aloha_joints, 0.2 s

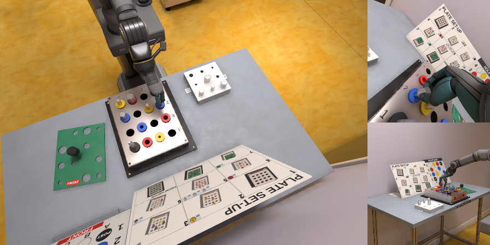R joints -3 22 -2 91 -5 29 5, 599 18 106, 2 -5 -100, 100 0 2, 13, tips 13 26 105, 17 51 105, 4 52 105. Torso joints 493. Base. Camera 925 -18 660, -35 13 -93, 39 92 -1
[-0.059, 0.390, -0.034, 1.582, -0.096, 0.511, 0.085, 0.16, 0.013, 0.026, 0.105, 0.017, 0.051, 0.105, 0.004, 0.052, 0.105, 0.493, 0.000, 0.000, 0.000]

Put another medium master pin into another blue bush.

[-0.063, 0.401, -0.037, 1.599, -0.099, 0.484, 0.091, 0.01, 0.013, 0.034, 0.102, 0.017, 0.047, 0.104, 0.004, 0.048, 0.103, 0.493, 0.000, 0.000, 0.000]
